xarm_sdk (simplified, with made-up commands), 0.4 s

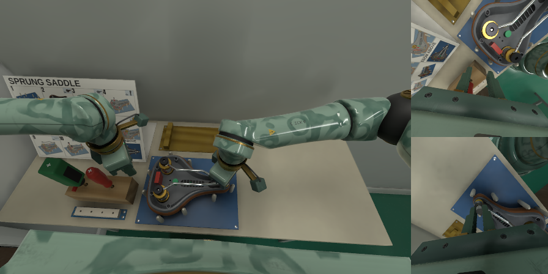R 318 -44 113, 0 0 -100, -82 57 0, 14. L 319 228 160, 1 -1 -100, -86 -52 0, 34. Base. Camera 123 5 615, 56 4 -83, 6 -100 0
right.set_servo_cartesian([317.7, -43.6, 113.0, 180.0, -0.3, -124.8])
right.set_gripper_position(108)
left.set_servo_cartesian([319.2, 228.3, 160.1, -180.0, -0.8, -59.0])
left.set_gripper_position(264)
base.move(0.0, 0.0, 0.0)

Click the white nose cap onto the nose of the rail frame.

right.set_servo_cartesian([318.4, -43.9, 98.3, 180.0, -0.2, -124.8])
right.set_gripper_position(59)
left.set_servo_cartesian([319.2, 228.2, 160.1, -180.0, -0.8, -59.0])
